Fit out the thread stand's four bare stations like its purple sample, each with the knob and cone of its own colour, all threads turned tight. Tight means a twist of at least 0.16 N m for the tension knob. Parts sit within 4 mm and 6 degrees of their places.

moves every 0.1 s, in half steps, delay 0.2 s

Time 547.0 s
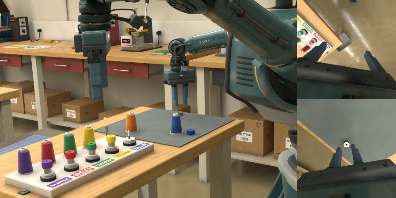C513 R526611701500600499407500464028e591540668 L471553502499600500501500400110e517499442

hold
R500510500
R500524500
R500534500
R498536501
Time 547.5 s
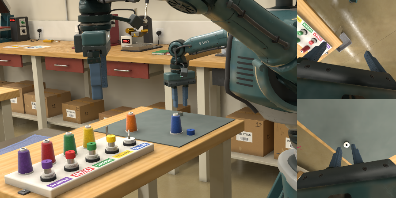C513 R526612701500600499407500464028e590540668 L471553502499600500501500400110e517499442

R500530500
R500522500
R500514500
hold
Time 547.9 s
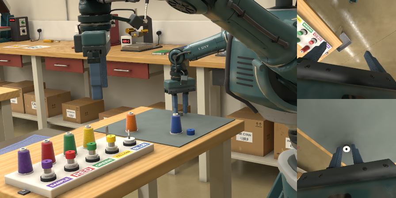C513 R526619702500600499407500464028e588540668 L471553502499600500501500400110e517499442

hold
R500500500500500500472
hold
hold
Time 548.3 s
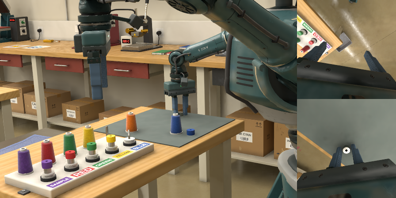C513 R526620702500600499407500464028e588540668 L471553502499600500501500400110e517499442

hold
hold
hold
R500482500
R501460497
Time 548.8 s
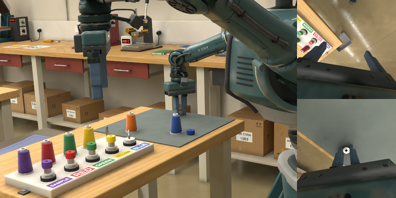C513 R526620702500600499407500464017e588540668 L471553502499600500501500400110e517499442

R496430489
R488410477e519502496
R479414452
R466436427
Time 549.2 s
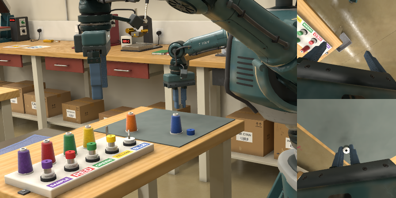C513 R525610700500600499407499463017e590539668 L471553502499600500501500400110e517499442

R457466409
R452488400
R453500398
R452502396
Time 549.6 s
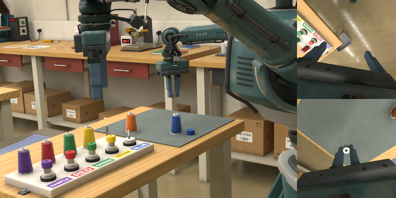C513 R518598685500600500407500464017e591539668 L471553502499600500501500400110e517499442

R452500396
R450500397
R451500399
R453500398
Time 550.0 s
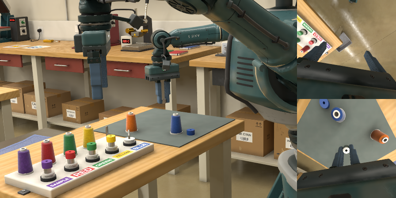C513 R507598663500600500407500463017e583539669 L471553502499600500501500400110e517499442

R453500398
R453500398
R453500398500498500500
R451498399e406500484 Le498500501
